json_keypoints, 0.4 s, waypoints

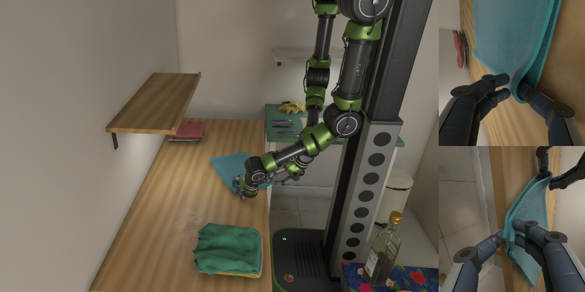R 278 55 17, 84 5 -54, 53 3 84, 1, tips 0 -10 147, 12 8 148, -12 7 147. L 428 132 32, 39 -73 -56, -27 49 -83, 5, tips 0 12 145, 12 -12 147, -12 -9 147. Base. Camera 398 1243 891, 8 -86 -51, -100 -9 -1
{"right": {"points": [177.0, 48.1, 81.0, 272.6, 54.2, 8.1, 283.6, 54.9, 25.5], "thumb": [0.0, -10.1, 146.8], "index": [11.5, 8.3, 147.7], "middle": [-11.5, 7.1, 147.4]}, "left": {"points": [380.6, 219.3, 99.3, 424.3, 137.9, 21.7, 431.0, 125.4, 42.7], "thumb": [0.0, 12.1, 145.5], "index": [11.5, -11.8, 146.6], "middle": [-11.5, -8.7, 147.1]}, "base": [0.0, 0.0, 0.000]}

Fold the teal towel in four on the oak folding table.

{"right": {"points": [176.8, 48.1, 81.0, 272.7, 54.3, 8.3, 283.3, 54.9, 25.2], "thumb": [0.0, 18.7, 130.5], "index": [11.5, -13.8, 136.3], "middle": [-11.5, -14.9, 136.2]}, "left": {"points": [380.3, 220.5, 97.3, 424.7, 137.8, 21.8, 430.0, 127.9, 38.4], "thumb": [0.0, 6.5, 146.0], "index": [11.5, -4.0, 146.9], "middle": [-11.5, 0.1, 146.4]}}
